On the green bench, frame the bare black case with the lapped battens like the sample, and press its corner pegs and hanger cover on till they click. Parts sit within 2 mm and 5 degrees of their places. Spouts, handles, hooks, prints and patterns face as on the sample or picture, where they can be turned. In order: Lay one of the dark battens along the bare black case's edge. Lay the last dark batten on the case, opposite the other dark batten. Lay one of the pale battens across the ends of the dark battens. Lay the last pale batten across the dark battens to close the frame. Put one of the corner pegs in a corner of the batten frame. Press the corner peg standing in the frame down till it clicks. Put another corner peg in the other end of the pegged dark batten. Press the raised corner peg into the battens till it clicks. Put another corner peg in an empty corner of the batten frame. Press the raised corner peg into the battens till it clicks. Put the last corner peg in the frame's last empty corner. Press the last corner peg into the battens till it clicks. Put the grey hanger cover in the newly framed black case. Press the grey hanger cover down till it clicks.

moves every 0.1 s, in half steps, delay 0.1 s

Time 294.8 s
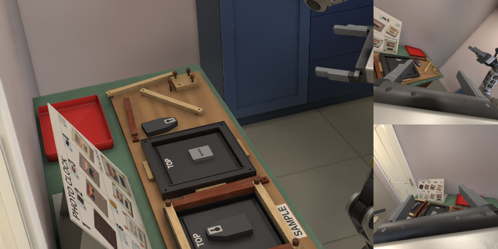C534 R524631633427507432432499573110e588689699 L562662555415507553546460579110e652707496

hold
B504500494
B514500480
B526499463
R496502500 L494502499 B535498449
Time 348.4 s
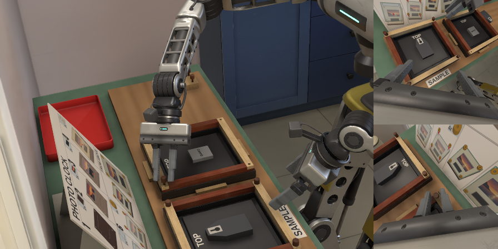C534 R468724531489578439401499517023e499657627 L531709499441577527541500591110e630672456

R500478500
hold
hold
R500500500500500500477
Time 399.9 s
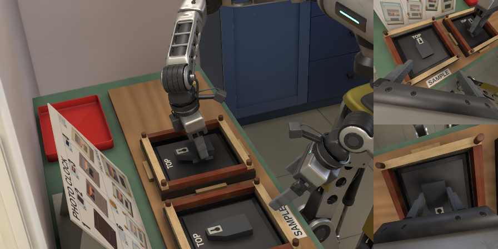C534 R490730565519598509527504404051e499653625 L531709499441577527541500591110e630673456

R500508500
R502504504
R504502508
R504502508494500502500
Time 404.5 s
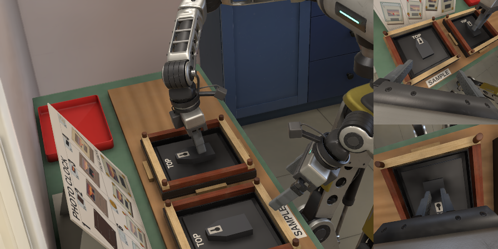C534 R490727565517598505527500404024e499653629 L531709499441577527541500591110e630673456

R500424500500500500540
R502422500500500500540
R500436500500500500540
R500458500500500500540
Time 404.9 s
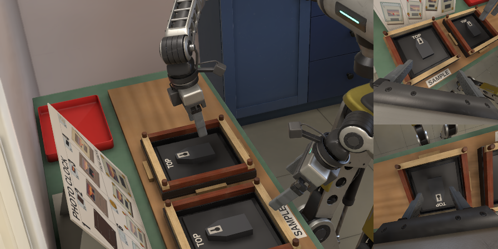C534 R490711565516599504527500404079e499645631 L531709499441577527541500591110e630673456

R500480500500500500516
hold
hold
hold
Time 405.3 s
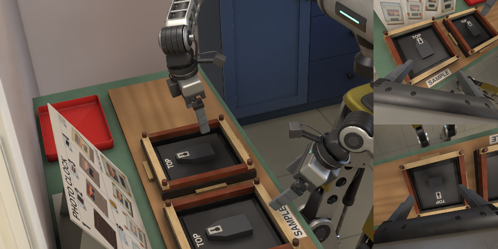C534 R490707565516599504527500404110e499643632 L531709499441577527541500591110e630673456

hold
hold
hold
hold
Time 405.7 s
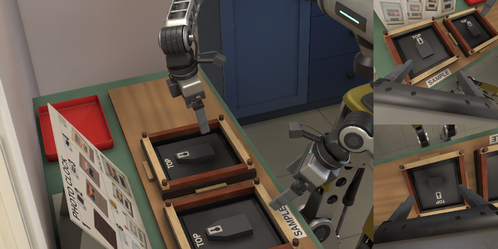C534 R490707565516599504527500404110e499643632 L531709499441577527541500591110e630673456

hold
hold
hold
hold
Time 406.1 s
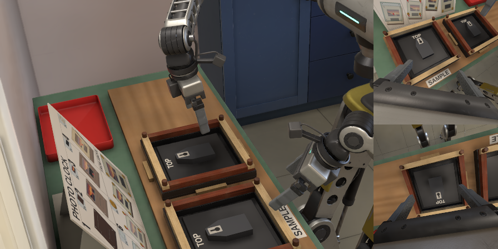C534 R490707565516599504527500404110e499643632 L531709499441577527541500591110e630673456

done
